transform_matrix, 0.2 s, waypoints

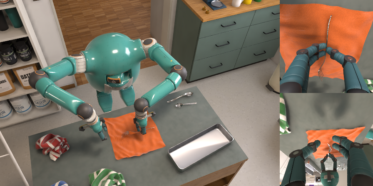R 542 -191 989, -1 26 -97, -100 1 1, 30, tips 0 -24 146, 12 23 147, -12 23 146. L 538 15 906, -1 0 -100, 100 5 -1, 0, tips 0 7 144, 12 -8 145, -12 -9 146. Base. Camera 1252 -234 2101, -62 21 -76, 33 94 -1
right matrix: -0.008 -1.000 -0.005 0.542 -0.965 0.006 0.262 -0.191 -0.262 0.007 -0.965 0.989; gripper: 0.030; thumb: 0.000 -0.024 0.146; index: 0.012 0.023 0.147; middle: -0.012 0.023 0.146
left matrix: -0.052 0.999 -0.009 0.538 0.999 0.052 0.003 0.015 0.003 -0.008 -1.000 0.906; gripper: 0.000; thumb: 0.000 0.007 0.144; index: 0.012 -0.008 0.145; middle: -0.012 -0.009 0.146
base: 0.000 0.000 0.000

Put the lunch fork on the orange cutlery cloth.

right gripper: 0.031; thumb: 0.000 -0.025 0.146
left matrix: -0.053 0.999 0.003 0.537 0.999 0.053 0.006 0.002 0.006 0.003 -1.000 0.897; thumb: 0.000 -0.005 0.138; index: 0.012 0.000 0.142; middle: -0.012 0.000 0.142
